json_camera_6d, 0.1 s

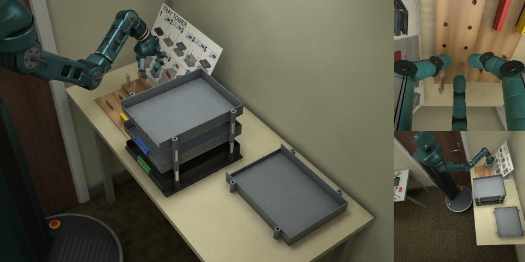R -192 -227 2013, -5 79 62, -97 10 -21, 28, tips 0 -22 152, 19 11 152, -19 11 152. Base. Camera 1363, 0 -73 -68
{"arm": {"position": [-0.192, -0.227, 2.013], "rotation": [0.225, 0.610, -0.760, -0.973, 0.102, -0.206], "gripper": 0.028, "thumb": [0.000, -0.022, 0.152], "index": [0.019, 0.011, 0.152], "middle": [-0.019, 0.011, 0.152]}, "base": [0.000, 0.000, 0.000]}

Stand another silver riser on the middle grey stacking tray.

{"arm": {"position": [-0.212, -0.248, 2.056], "rotation": [0.309, 0.621, -0.720, -0.950, 0.176, -0.257], "gripper": 0.028, "thumb": [0.000, -0.022, 0.152], "index": [0.019, 0.011, 0.152], "middle": [-0.019, 0.011, 0.152]}, "base": [0.000, 0.000, 0.000]}
